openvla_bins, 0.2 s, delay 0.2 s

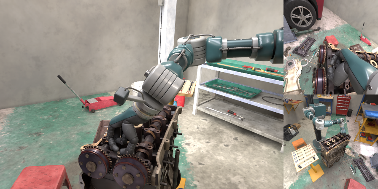R -58 157 521, -9 99 10, -72 -14 69, 0, tips 17 35 107, 19 57 108, 6 43 69, -10 40 61, -21 40 55. Base. Camera 1102, 1 -93 -37

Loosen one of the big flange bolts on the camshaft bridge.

128 128 128 128 85 111 1 128 128 128 128 128 128 128 128 127 128 128 127 128 129 127 128 128 128
